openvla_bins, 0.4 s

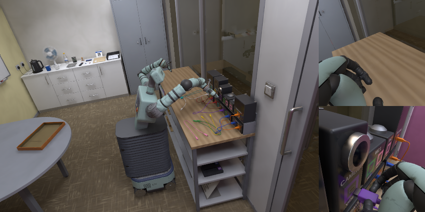R 510 -72 1770, 66 56 50, 27 45 -85, 5, tips 13 27 91, 15 51 92, 6 38 52. L 134 -381 2203, 63 66 41, 7 48 -87, 15, tips 14 -20 91, 14 -59 92, 6 -36 62. Base. Camera 1013, -13 -86 -49

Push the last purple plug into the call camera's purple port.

127 128 128 128 128 128 0 127 121 134 126 133 135 128 128 128 128 128 128 128 128 128 47 128 128 128 128 128 128 128 128 128 128 128 128
